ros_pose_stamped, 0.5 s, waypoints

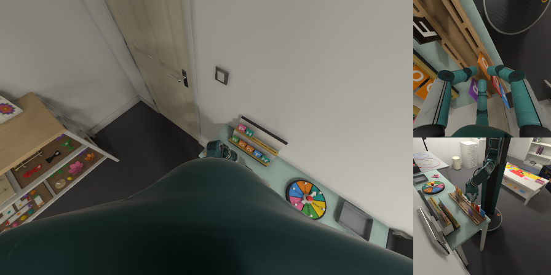R 359 -90 900, 5 -4 -100, 7 100 -3, 23, tips 0 -20 153, 17 10 153, -17 10 153. Base. Camera 94 6 1717, 46 4 -89, 9 -100 0
pose: {position: {x: 0.3590, y: -0.0904, z: 0.9001}, orientation: {x: 0.035, y: 0.999, z: -0.017, w: 0.025}}
gripper: {position: 0.0231}
thumb: {thumb_x: 0.0000, thumb_y: -0.0198, thumb_z: 0.1528}
index: {index_x: 0.0173, index_y: 0.0100, index_z: 0.1528}
middle: {middle_x: -0.0171, middle_y: 0.0099, middle_z: 0.1526}
base: {forward: 0.0000, left: 0.0000, turn_left: 0.000}

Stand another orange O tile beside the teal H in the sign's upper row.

pose: {position: {x: 0.3590, y: -0.0904, z: 0.8845}, orientation: {x: 0.035, y: 0.999, z: -0.017, w: 0.026}}
gripper: {position: 0.0210}
thumb: {thumb_x: 0.0000, thumb_y: -0.0168, thumb_z: 0.1528}
index: {index_x: 0.0148, index_y: 0.0086, index_z: 0.1528}
middle: {middle_x: -0.0144, middle_y: 0.0086, middle_z: 0.1526}
